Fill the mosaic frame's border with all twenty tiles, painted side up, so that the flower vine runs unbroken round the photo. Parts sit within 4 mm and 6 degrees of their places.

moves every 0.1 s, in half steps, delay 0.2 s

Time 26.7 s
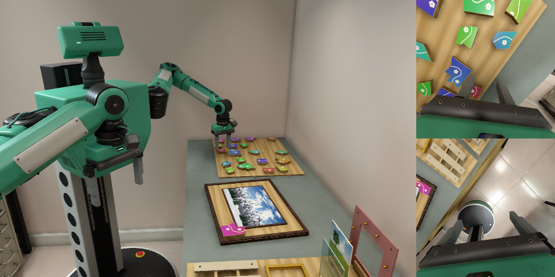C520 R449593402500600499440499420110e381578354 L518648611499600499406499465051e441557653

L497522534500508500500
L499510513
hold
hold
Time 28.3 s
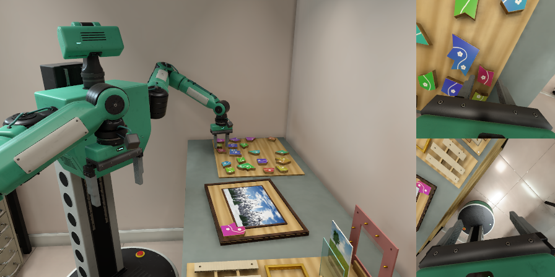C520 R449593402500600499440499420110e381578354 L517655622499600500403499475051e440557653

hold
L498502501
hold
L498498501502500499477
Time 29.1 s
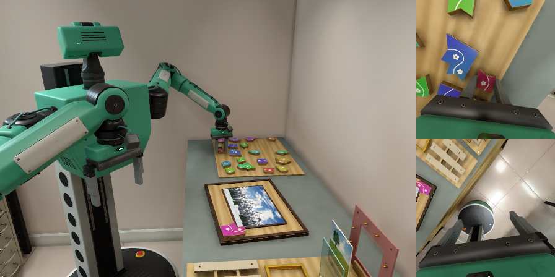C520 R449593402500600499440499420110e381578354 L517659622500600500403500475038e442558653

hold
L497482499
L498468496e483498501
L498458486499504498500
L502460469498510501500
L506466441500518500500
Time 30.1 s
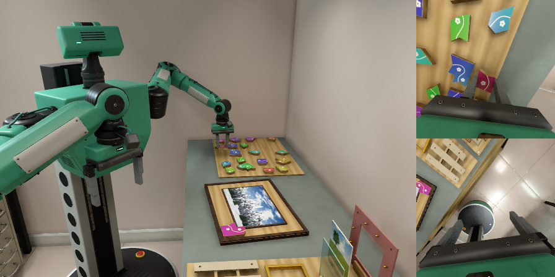C520 R449593402500600499440499420110e381578354 L519649607500600500401500489038e448557653

L512496363500538500500e623534483
L514498362499538498500e632536473
L514500362498540501500e641542458
L514498362498540501500
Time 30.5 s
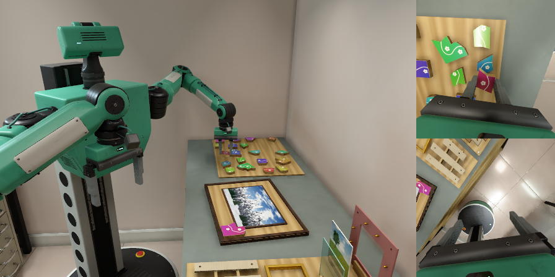C520 R449593402500600499440499420110e381578354 L521648579500600501401500516038e473564649

L512498363500538500500
L512498363499538498500
L512498363499538498500
L515498364498538501500
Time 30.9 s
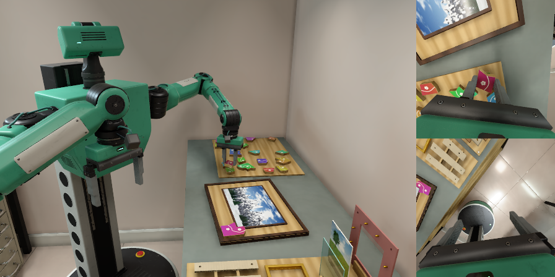C520 R449593402500600499440499420110e381577354 L524648551499600501410499543038e502573635

L513498365498538501500
L515498364499538498500e600530371
L512498363499538498500
L514498362500540500500
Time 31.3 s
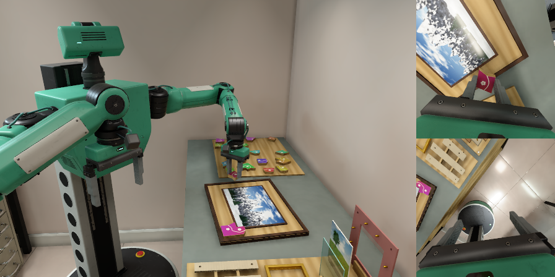C520 R449593402500600499440499420110e381577354 L527648522499600500425499566038e526582611

L513498365498540501500
L513498365497538499500
L513498365497538499500e538508363
L513502365499538498500
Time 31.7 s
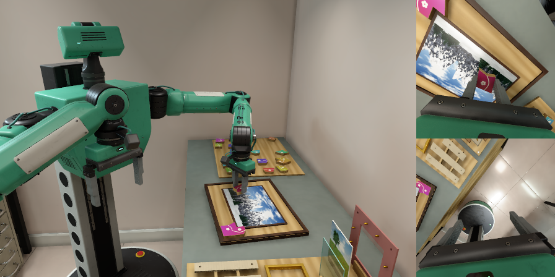C520 R449593402500600499440499420110e381577354 L530648494499600501447499585038e539586583

L514504366499538498500
L513510380497534499500
L511512398497530499500
L509518427497520499500
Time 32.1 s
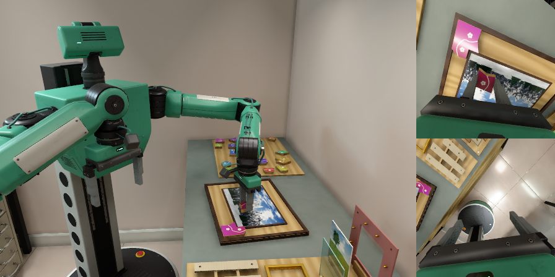C520 R449593402500600499440499420110e381577354 L533649465500600501472499596038e543588555

L506518456500512500500
L504512483500506500500
L501504497
hold
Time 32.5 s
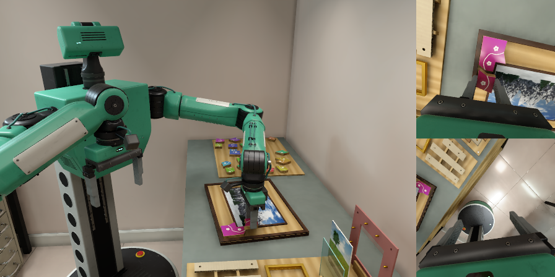C520 R449593402500600499440499420110e381577354 L534652451500600501485499599038e542590544

hold
hold
hold
hold
L500498504
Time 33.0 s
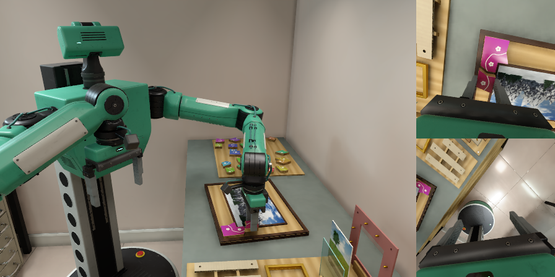C520 R449593402500600499440499420110e381577354 L535652451500600500485500599038e542590544

hold
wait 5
L501506502
L501512502
L499518503
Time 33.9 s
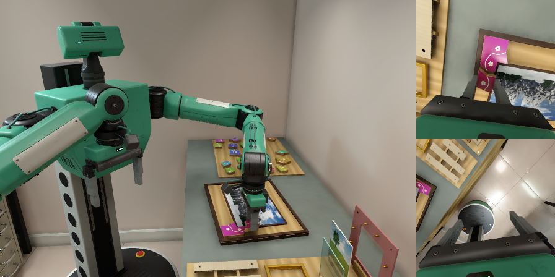C520 R449593402500600499440499420110e381577354 L535652451500600500485500599038e542590544

L496516502
L496516502
L496514500
hold
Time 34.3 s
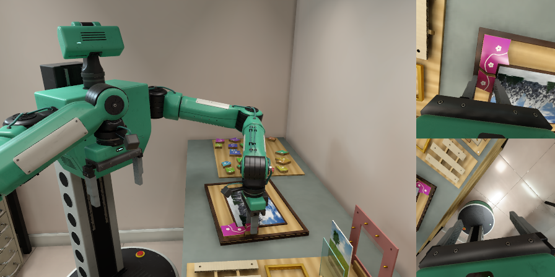C520 R449593402500600499440499420110e381577354 L535656451500600500485500599038e541592544

hold
hold
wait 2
L499500503500500500513
hold
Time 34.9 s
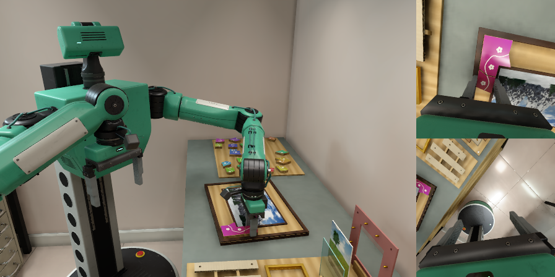C520 R449593402500600499440499420110e381577354 L534658451500600500485500599038e541593544

hold
hold
L498490501
L498476501
L501464508e505476507
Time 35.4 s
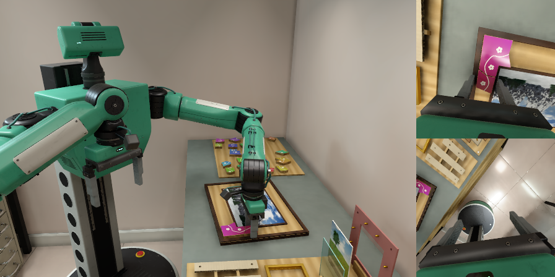C520 R449593402500600499440499420110e381577354 L534658451500600500485500599051e541592544

L505458522e506476519
L513460547500502500500e506480545
L523468575500504500500e505482574
L532476602498504501500
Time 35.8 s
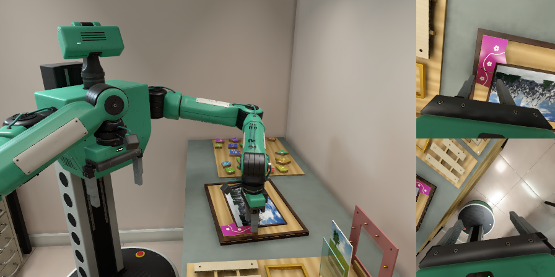C520 R449593402500600499440499420110e381577354 L535651454500600500485500599051e542588549

L536484622500506500500
L538490632500506500500
L538496633500506500500
L540498633501506502500e468484622
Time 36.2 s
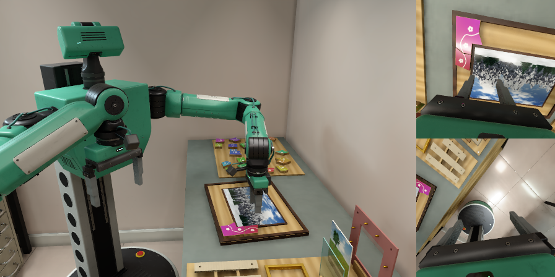C520 R449593402500600499440499420110e381577354 L542647476500600500489500599051e541585573

L540500633501506502500e462480616
L538498633502506499500
L538498633502506499500
L538498633500506500500
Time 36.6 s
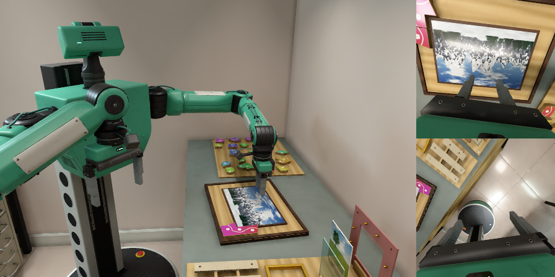C520 R449593402500600499440499420110e381578354 L551647503499600499494501600051e533582598

L538500633500506500500
L538502632502508499500
L540504631502508499500
L536510623500506500500
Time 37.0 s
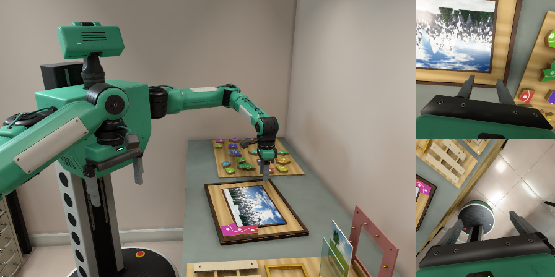C520 R449593402500600499440499420110e381577354 L559647531500600499498501600051e521579618

L534514612500504500500
L526520589
L517526560502502499500
L507522532
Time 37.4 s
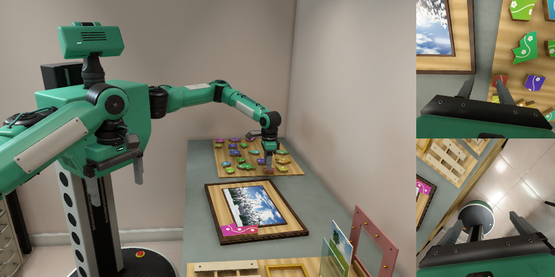C520 R449593402500600499440499420110e381578354 L567650555500600500502500600051e510576629

hold
L498500501
hold
hold
